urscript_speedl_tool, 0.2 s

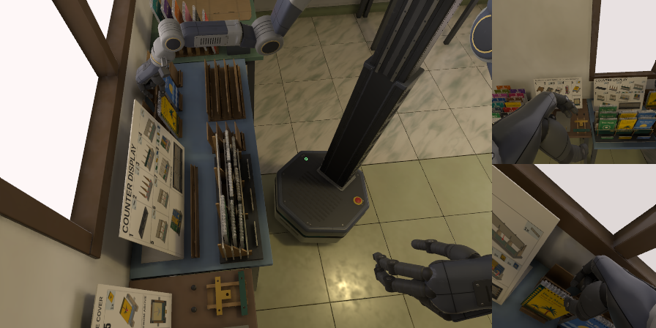R -320 767 708, 6 100 0, -99 6 -10, 11, tips 14 29 124, 15 65 126, 7 44 74, -10 40 66, -21 39 59. L 230 464 102, -29 83 48, 91 9 40, 57, tips 15 -11 124, 24 -82 125, 6 -83 125, -10 -40 66, -22 -39 60. Base. Camera 1750, -1 87 49, 100 1 0

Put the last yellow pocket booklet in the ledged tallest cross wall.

speedl(in_tool([-0.005, 0.015, 0.030, 0.01, 0.00, 0.00]), a=5) # right
rq_move(225) # right
set_thumb([0.000, 0.000, 0.000]) # right
set_index([0.000, 0.000, 0.000]) # right
set_middle([0.000, 0.000, 0.000]) # right
set_ring([0.000, 0.000, 0.000]) # right
set_little([0.000, 0.000, 0.000]) # right
speedl(in_tool([0.000, 0.000, 0.000, 0.00, 0.00, 0.00]), a=5) # left
rq_move(105) # left
set_thumb([0.000, 0.000, 0.000]) # left
set_index([0.000, 0.000, 0.000]) # left
set_middle([0.000, 0.000, 0.000]) # left
set_ring([0.000, 0.000, 0.000]) # left
set_little([0.000, 0.000, 0.000]) # left
set_base([0.000, 0.000, 0.00])
